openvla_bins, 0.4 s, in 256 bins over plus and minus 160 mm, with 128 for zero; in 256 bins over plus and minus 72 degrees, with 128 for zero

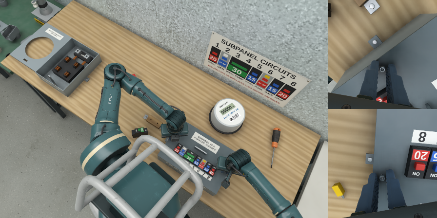R 266 267 1056, -1 42 91, -96 -24 10, 14. L 42 130 1116, -2 42 91, 100 -7 5, 14. Base. Camera 1977, 1 -42 -91

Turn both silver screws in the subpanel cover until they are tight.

128 128 128 128 118 106 0 128 128 128 128 118 106 0 128 128 128
